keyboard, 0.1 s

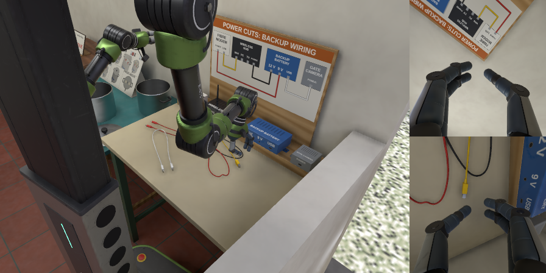R 173 775 928, 30 95 8, 77 -29 56, 23, tips 0 -21 145, 12 19 146, -12 19 146. L -153 403 1193, 81 8 58, -53 52 67, 21, tips 0 20 146, 12 -19 147, -12 -19 147. Base. Camera 865, 1 61 80, 100 -2 0

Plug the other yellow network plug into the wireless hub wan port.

R> a5 f7 w3 k2 e4 j3
